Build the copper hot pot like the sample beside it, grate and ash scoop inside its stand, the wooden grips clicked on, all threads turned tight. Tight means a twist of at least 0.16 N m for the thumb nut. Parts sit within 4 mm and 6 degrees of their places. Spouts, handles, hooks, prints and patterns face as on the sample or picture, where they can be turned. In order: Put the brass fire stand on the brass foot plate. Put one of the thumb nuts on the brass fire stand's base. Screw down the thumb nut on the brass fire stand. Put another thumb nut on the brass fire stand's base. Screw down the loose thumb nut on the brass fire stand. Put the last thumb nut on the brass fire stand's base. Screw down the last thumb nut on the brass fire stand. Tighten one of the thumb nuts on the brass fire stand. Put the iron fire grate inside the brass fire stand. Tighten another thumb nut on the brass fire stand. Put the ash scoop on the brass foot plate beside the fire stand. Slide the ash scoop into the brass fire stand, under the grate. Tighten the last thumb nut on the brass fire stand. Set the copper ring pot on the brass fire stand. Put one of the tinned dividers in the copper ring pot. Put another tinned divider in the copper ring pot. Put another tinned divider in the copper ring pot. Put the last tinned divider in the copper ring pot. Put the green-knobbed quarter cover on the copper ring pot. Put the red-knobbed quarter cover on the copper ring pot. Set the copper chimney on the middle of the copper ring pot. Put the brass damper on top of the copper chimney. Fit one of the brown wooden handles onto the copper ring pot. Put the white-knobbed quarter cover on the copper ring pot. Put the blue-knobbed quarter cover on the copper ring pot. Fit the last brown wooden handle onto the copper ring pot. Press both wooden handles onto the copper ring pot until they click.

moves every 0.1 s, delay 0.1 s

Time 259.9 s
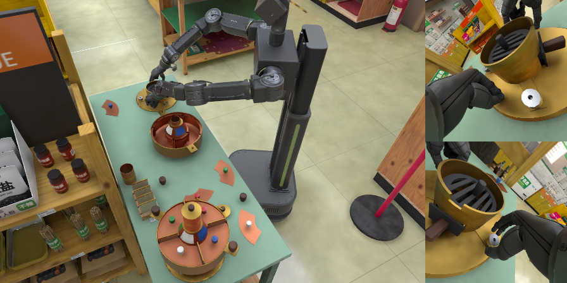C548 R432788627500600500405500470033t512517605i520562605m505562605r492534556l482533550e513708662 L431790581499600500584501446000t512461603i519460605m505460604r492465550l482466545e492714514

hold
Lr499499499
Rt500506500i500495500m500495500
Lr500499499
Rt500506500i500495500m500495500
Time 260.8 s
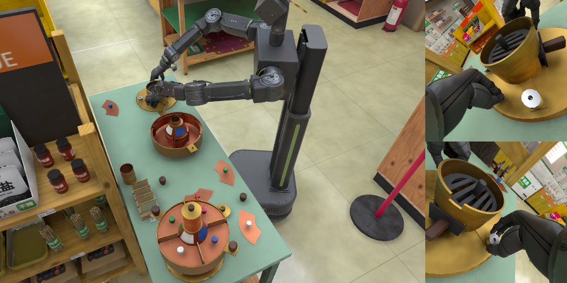C548 R432788627500600500405500470021t513521605i521554606m505556605r492534556l482533550e513708662 L431790581499600500584501446000t512461603i519461604m505461604r492464547l482465543e492714514

Rt501517495i499494498m500493497r500500498l500500498
Rt501520494i498493497m500492497l501500498
Rt502518494r500500497
Rt502517495m499492497l501500498
Ri499492498r500500498
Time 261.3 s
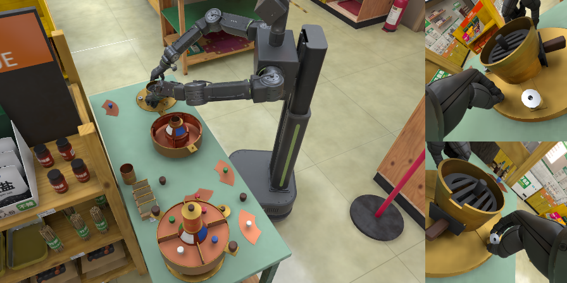C548 R432788627500600500405500470018t512524604i520554605m505555605r492534552l483533547e513708662 L431790581499600500584501446000t512461603i519461604m505461604r492464547l482465543e492714514

Rr499500498l500500498
hold
Rr500500498l500500498
hold
Rr500501498l500501498
hold
R499500499
Rr500501499l500501499
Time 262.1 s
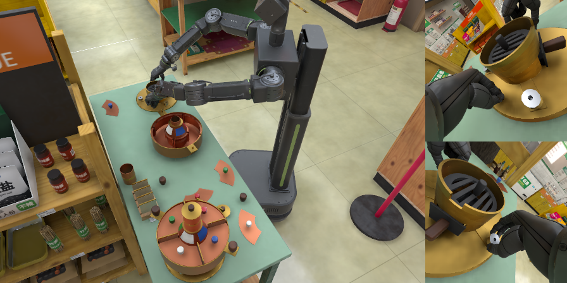C548 R432788627500600500405500470018t512524604i520554605m505555605r492534549l482534544e513708662 L431790581499600500584501446000t512461603i519461604m505461604r492464547l482465543e492714514

hold
Rt502520493i499491497m500492497r500501499
Rt502522492i498490496m500491496
Rt503524491i498489496m500490496
Rr500501499
R500499499500501500500i498490497
R500500499500508500500
R500500499500515500500e500501499
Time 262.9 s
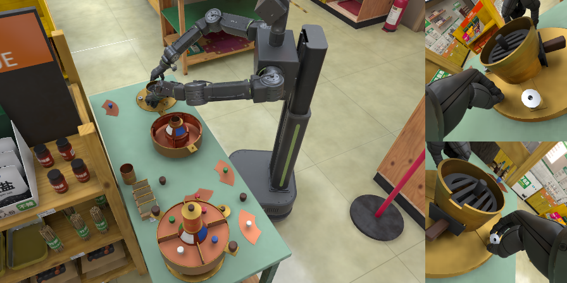C548 R432788627500600500405500470017t512524604i520553605m505554605r492536547l482535543e513708662 L431790581499600500584501446000t512461603i519461605m505461604r492464547l482465543e492714514

R499500499501522500500
R499499500501524500500
R499499500500525501500
R499499500500526501500
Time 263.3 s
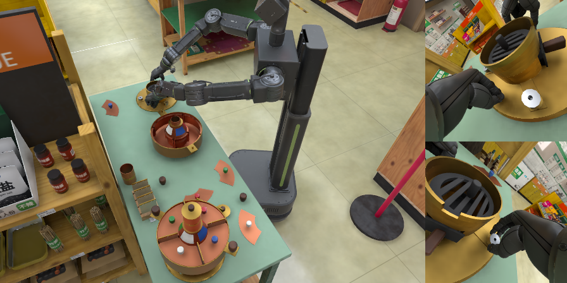C548 R432788627500600500401500488017t510524604i520553605m505555605r492536547l482535543e513708661 L431790581499600500584501446000t512461603i519461605m505460604r492464547l482465543e492714514

R499499500500526501500
R499499500500525500500
R499499500501518500500t508524491i498490496
hold
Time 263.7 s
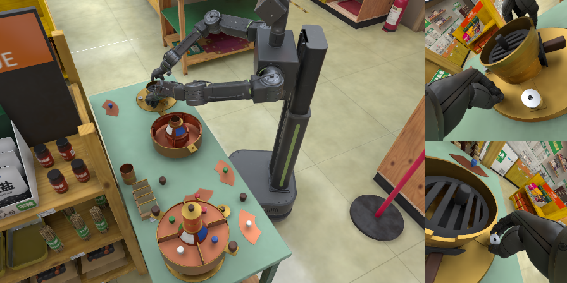C548 R432788626500600500401500516017t508524604i520553605m505555605r492536547l482535543e511710659 L431790581499600500584501446000t512461603i519461605m505460604r492464547l482465543e492714514

R500499500
hold
hold
Rt510524491
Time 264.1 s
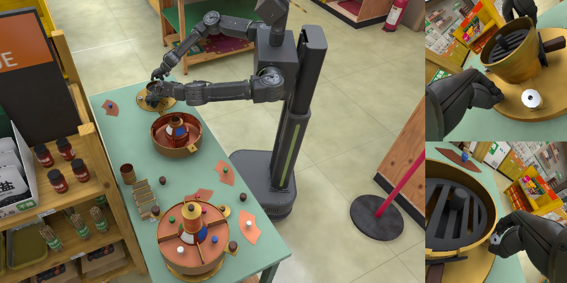C548 R431788626500600500403500525017t508524604i520553605m505555605r492536547l482535543e511710658 L431790581499600500584501446000t512461603i519461605m505461604r492464547l482465543e492714514

hold
hold
R500499500500506500500
R500499500500511500500e495500492
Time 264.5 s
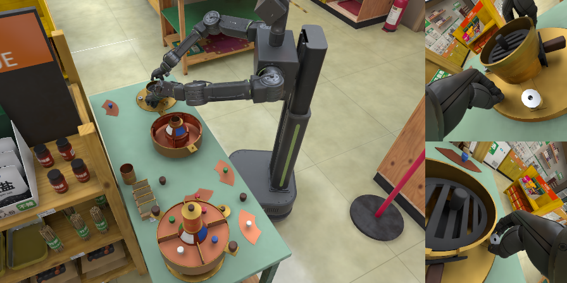C548 R431788627500600500403500525017t509524604i520553605m505555605r492536547l482535543e511710658 L431790581499600500584501446000t512461603i519461605m505461604r492464547l482465543e492714514

R500499500500516500500
R500499500500518500500t510525491
R500499500500518500500
R500499500500517500500
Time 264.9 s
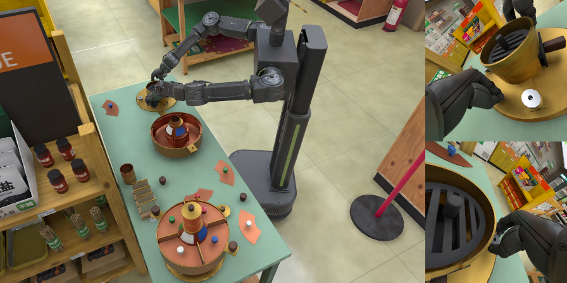C548 R431788627500600500408500540017t509524604i520553605m505555605r492536547l482535543e510710656 L431790581499600500584501446000t512461603i519461605m505461604r492464547l482465543e492714514

R500499500500513500500t511525490
hold
hold
Rm499488495
